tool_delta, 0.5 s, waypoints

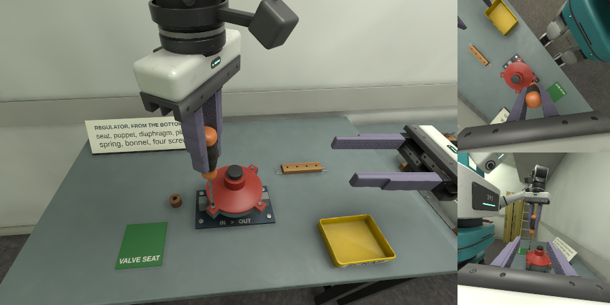R 201 248 224, -100 0 0, 0 0 100, 71. L -34 235 219, 0 100 0, -46 0 -89, 29. Base. Head 0 46. Camera 488, 0 72 70, 100 0 0

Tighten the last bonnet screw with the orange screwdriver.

R500500500500500500500 L499501500500499366471 B500500500 E499500
